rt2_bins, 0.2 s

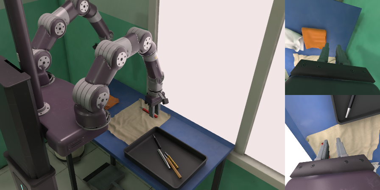R 475 -138 82, 0 0 -100, -100 7 0, 26. L 515 244 163, 7 1 -100, 100 1 7, 25. Base. Camera -444 -913 1041, 60 56 -58, 69 -72 1

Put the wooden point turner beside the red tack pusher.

0 111 103 130 129 127 122 184 128 128 128 128 128 128 187 128 128 128
